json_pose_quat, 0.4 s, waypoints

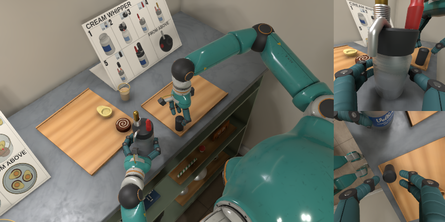R 448 -28 81, 1 0 -100, 96 -29 0, 42, tips 0 -30 146, 12 30 147, -12 30 147. L 476 128 55, 65 -73 -19, -75 -67 0, 65, tips 0 44 145, 12 -38 146, -12 -38 146. Base. Camera -25 463 963, 47 -42 -78, -67 -74 -1
{"right": {"position": [0.448, -0.028, 0.081], "rotation": [0.000, -0.803, -0.595, -0.004], "gripper": 0.042, "thumb": [0.000, -0.030, 0.146], "index": [0.012, 0.030, 0.147], "middle": [-0.012, 0.030, 0.147]}, "left": {"position": [0.476, 0.128, 0.055], "rotation": [0.261, 0.703, -0.315, 0.582], "gripper": 0.065, "thumb": [0.000, 0.044, 0.145], "index": [0.012, -0.038, 0.146], "middle": [-0.012, -0.038, 0.146]}, "base": [0.000, 0.000, 0.000]}

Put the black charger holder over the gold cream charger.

{"right": {"position": [0.448, -0.028, 0.067], "rotation": [0.000, -0.804, -0.595, -0.004], "gripper": 0.024, "thumb": [0.000, -0.023, 0.145], "index": [0.012, 0.023, 0.146], "middle": [-0.012, 0.024, 0.146]}, "left": {"position": [0.476, 0.128, 0.054], "rotation": [0.261, 0.704, -0.315, 0.581], "gripper": 0.050, "thumb": [0.000, 0.016, 0.140], "index": [0.012, -0.016, 0.141], "middle": [-0.012, -0.015, 0.142]}}
